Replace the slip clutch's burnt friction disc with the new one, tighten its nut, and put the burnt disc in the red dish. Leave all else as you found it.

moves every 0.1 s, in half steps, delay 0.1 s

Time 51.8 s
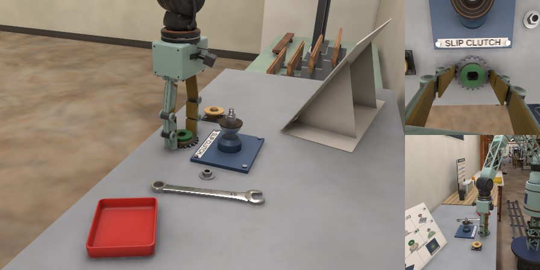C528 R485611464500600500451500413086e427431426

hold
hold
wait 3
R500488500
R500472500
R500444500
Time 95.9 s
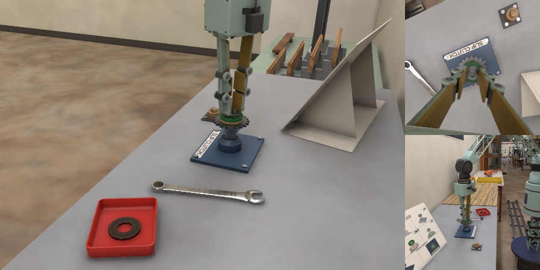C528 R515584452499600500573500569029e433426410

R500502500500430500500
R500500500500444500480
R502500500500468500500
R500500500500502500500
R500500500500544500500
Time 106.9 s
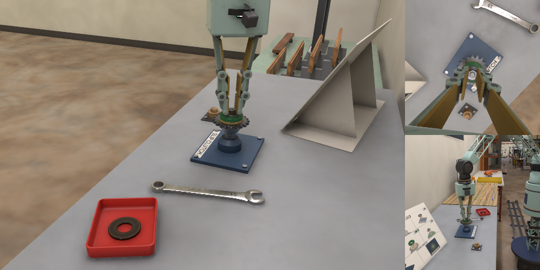C528 R515585452500600500400500503018e433426411

R500500500502582500500
R500500500500582500500
R500500500500574500500
R500500502500560500500
R500500500502534500500
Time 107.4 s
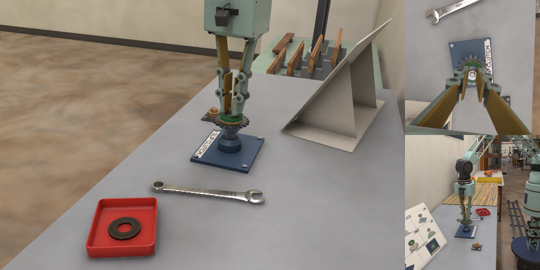C528 R515585452500600499422500562018e433427411

R500500500500512500500
hold
hold
R500500500500498500511
R500500500500490500500
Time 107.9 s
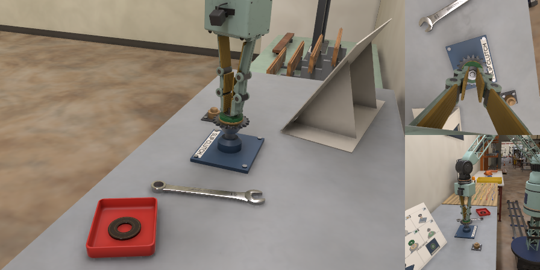C528 R515585452500600500429500570018e433427411

R500500500500462500500
R500500500500434500500
R500500500500422500500
R500500500500418500500
R500500500500418500500
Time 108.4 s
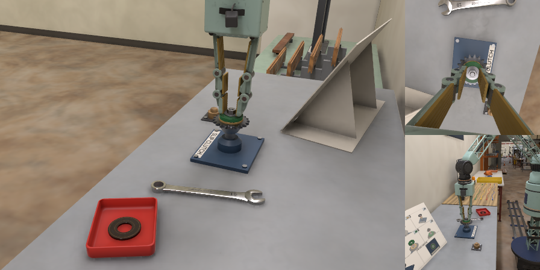C528 R515585452500600500404500528029e433427411

R500500500500418500500
R500500500500418500500
R500500500500418500500
R500500500500418500500
R500500500500418500500
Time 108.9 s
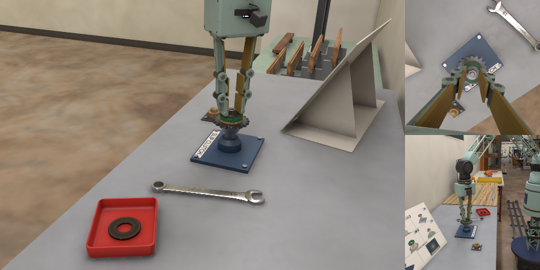C528 R515585452500600500411500453029e433426411

R500500500500420500500
R500500500500420500500
R500500500500420500500
R502500500500418500500
R502500500500418500500
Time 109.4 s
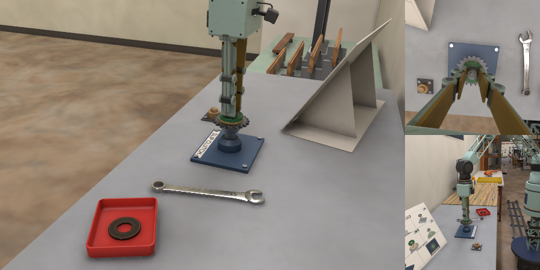C528 R515585452500600500475500403029e433426411

R500500500500418500500
R498500500500418500500
R500500500500420500500
R500500500500422500500
R500500500500428500500
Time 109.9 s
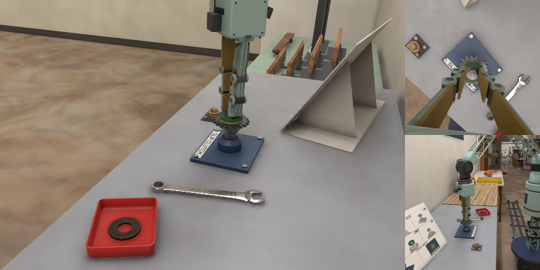C528 R515585452500600500542500409029e433426410

R500498500500440500480
R500500500500466500500
R500500500500494500500
R500500500500534500500
R500500500500568500500
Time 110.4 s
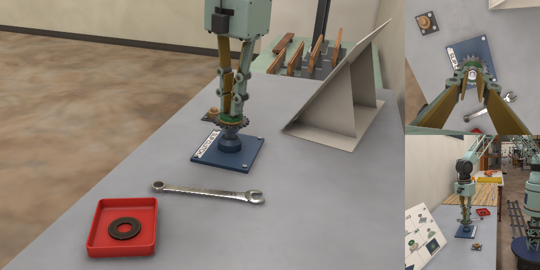C528 R515585452500600500568500427018e433426410

R500500500500582500500
R500500500500584500500
R500500500500584500500
R500500500500584500500
R500500500500582500500
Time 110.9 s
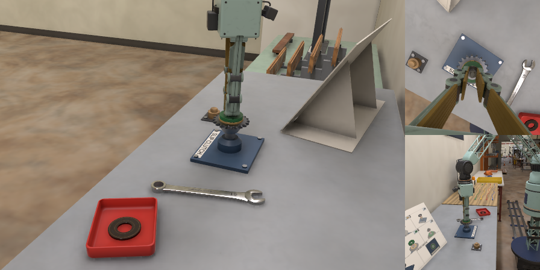C528 R515585452500600500500500400018e433426410

R500500500500582500500
R500500500500582500500
R500500500500582500500
R500500500500582500500
R500500500500582500500
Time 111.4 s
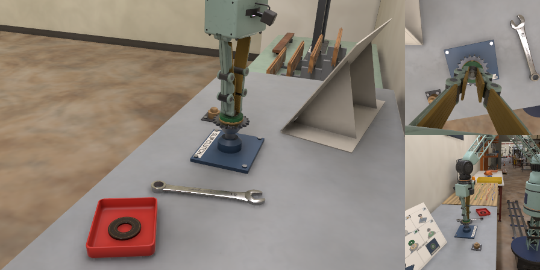C528 R515585452500600500425500434018e433426411

R500500500502582500500
R500500500502582500500
R500500500500582500500
R500500500500582500500
R500500500500578500500
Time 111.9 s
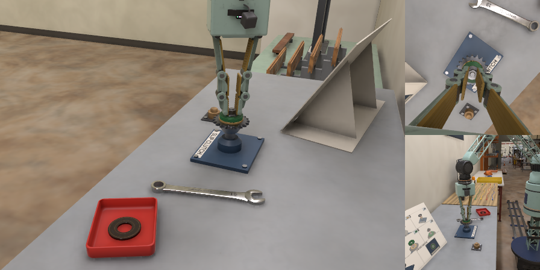C528 R515585452500600500400500497018e433427411

R500500500500572500500
R500500500500556500500
R500500500500528500500
hold
hold
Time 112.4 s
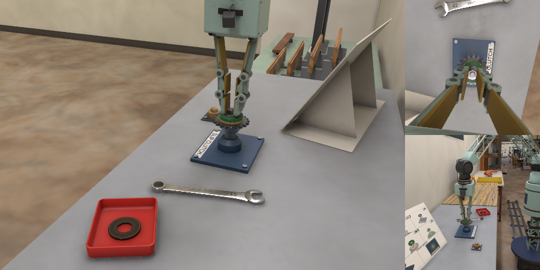C528 R515585452500600500409500542019e433427411

R500500500500502500512
hold
hold
hold
hold
hold
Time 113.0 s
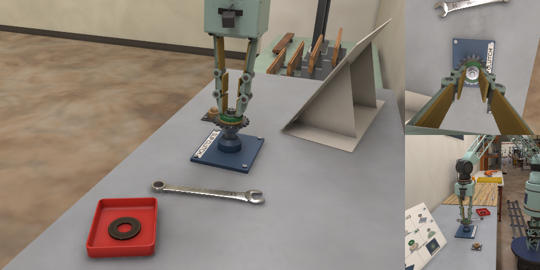C528 R515585452500600500410500543031e433427411

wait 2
R500486500
R498470498
R498444496500496500500
R497426492500490500505
R492430481500476500500
R486450466500460502500
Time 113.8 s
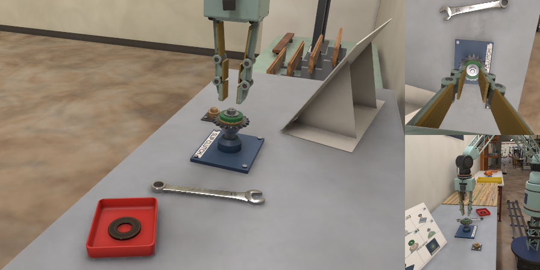C528 R515575451501600500408501540031e429420409

R482488452500444502500
R479516441500432502500
R475538437498426502500
R475550435498424502500
R475558437498424502500
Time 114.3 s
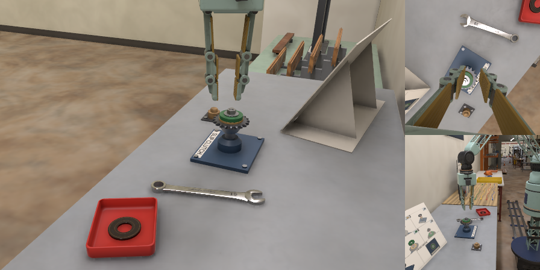C528 R510572438501600500401501488036e426412401

R475558437498424502500
R473556436498424502500
R473556436500424500500
R475556435500426500500
R477556437498426500500
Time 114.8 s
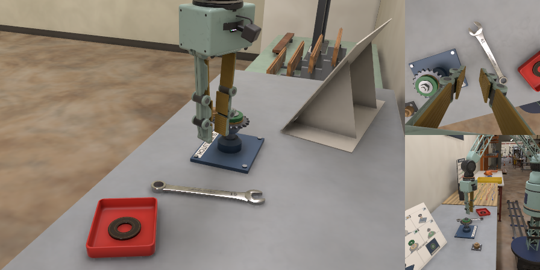C528 R504588421500600501433501426036e431414394

R479554441498430500500
R480552449498440500500
R486544468498462502500
R494534485498482502500
R498520496
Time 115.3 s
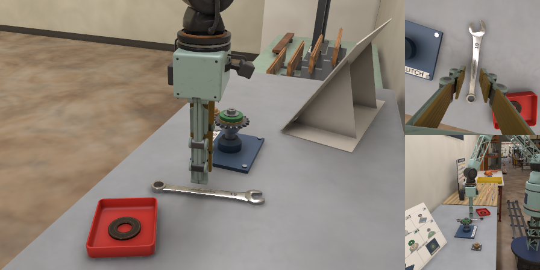C528 R498602407500600501483501401036e436419388

hold
hold
hold
R500514500
R500528500
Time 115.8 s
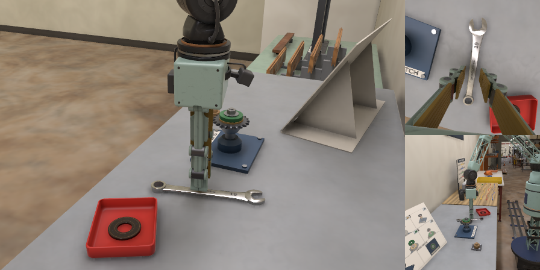C528 R498604407500600500486500401036e438421388

R500534500
R500526500
R500514500500498498500
hold
hold
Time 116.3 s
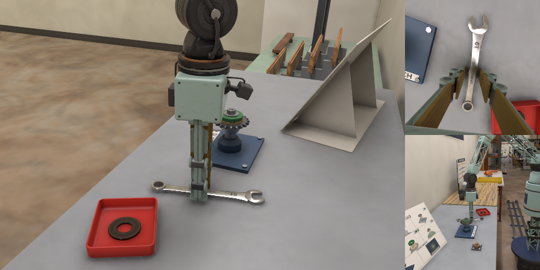C528 R498611407500600500486500401036e440425389

R500500500500500500464
R500500500
hold
hold
hold
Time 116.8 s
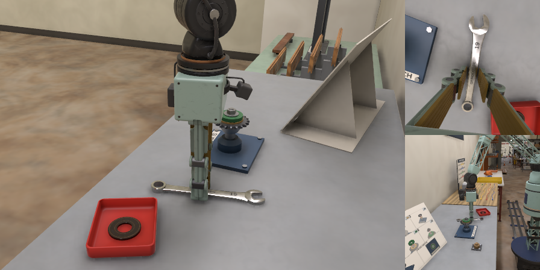C528 R498611407500600500486500401019e440425389

hold
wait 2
R500490500
R500476502500498500500
R497456506500486500500
R497440512500472500500
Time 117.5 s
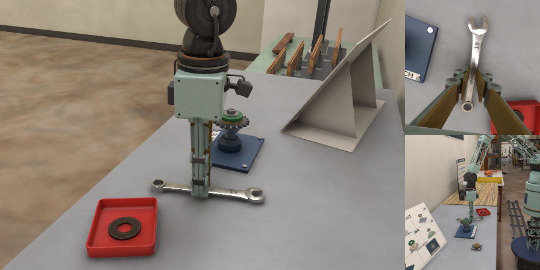C528 R498609407500600500487500401019e439423389

R495430522500452500500
R493428527500438502500
R493428529498432502500
R493426529498430502500
R490426531500430502500
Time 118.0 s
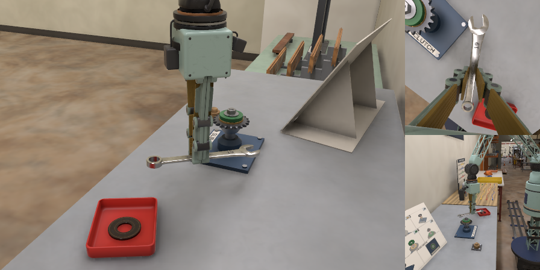C528 R497591412500600500532500405019e430411390

R493436529500434500500
R493464523500448500500
R496488518500462502500
R499512508502478502500
R500520502
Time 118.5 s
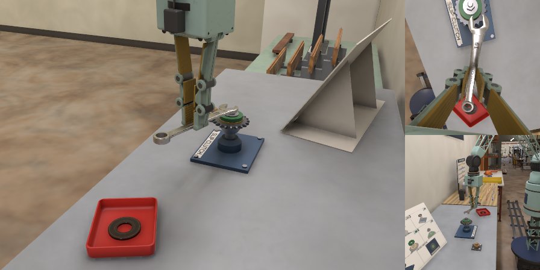C528 R495579419500600499578500437019e423405393

R500516500502498498500
hold
hold
hold
R504506504
